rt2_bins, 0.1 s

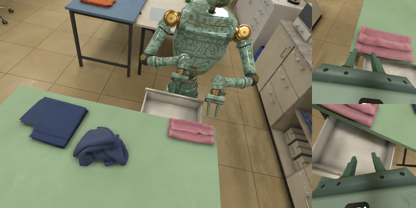R 427 -106 888, 59 -2 -81, 45 -83 34, 45. L 556 132 882, 76 1 -64, 0 -100 -2, 40. Base. Camera 1368 -222 1756, -68 0 -74, -15 98 14

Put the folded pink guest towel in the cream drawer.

0 141 130 127 133 127 121 151 134 127 127 128 132 128 162 128 128 128
